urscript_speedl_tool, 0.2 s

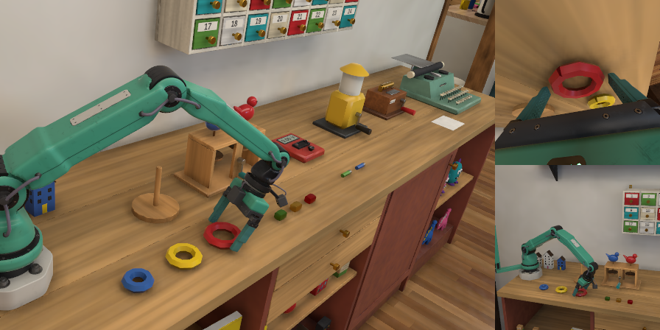R 62 734 1055, -41 88 -23, 48 0 -88, 110. Camera 1636, 7 46 89, 99 -16 0

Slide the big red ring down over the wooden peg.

speedl(in_tool([-0.003, -0.002, 0.002, 0.00, 0.00, 0.00]), a=5)
rq_move(0)
